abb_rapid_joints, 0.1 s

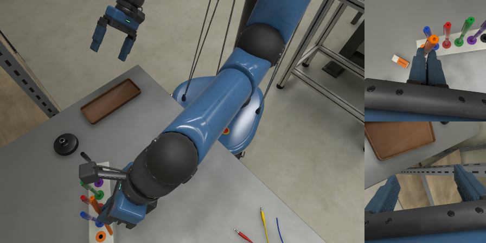R joints -19 -12 115 0 -53 104, 506 -69 107, 72 25 -64, 67 -4 74, 94. L joints 21 31 72 23 -71 113, 719 369 148, 61 -16 -77, -59 -74 -32, 7. Torso joints 732. Camera 644 517 651, -29 -40 -87, -82 58 0
T_ROB_R: MoveAbsJ [-18.9,-11.9,115.2,0.2,-53.2,104.5], vmax, fine, tool0;
T_ROB_R: g_MoveTo 94.0;
T_ROB_L: MoveAbsJ [20.6,31.0,72.2,22.6,-70.9,113.3], vmax, fine, tool0;
T_ROB_L: g_MoveTo 7.1;
Set_torso [732.4];

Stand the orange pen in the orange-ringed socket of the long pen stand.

T_ROB_L: MoveAbsJ [21.3,36.1,63.3,25.4,-68.7,125.6], vmax, fine, tool0;
T_ROB_L: g_MoveTo 5.4;
